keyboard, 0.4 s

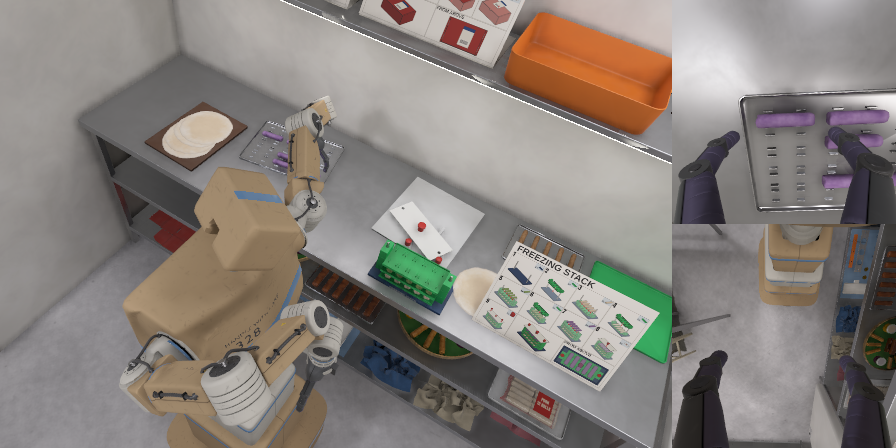R 63 1172 454, 0 100 0, 53 0 85, 126, tips 0 -74 146, 0 74 147. L 27 1347 1362, 0 100 -1, -93 0 38, 104, tips 0 60 147, 0 -60 147. Base. Camera 1414, 7 78 62, 100 -9 0

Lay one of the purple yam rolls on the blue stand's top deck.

L> f34 x7 thumb 0 -3 0 index 0 8 1
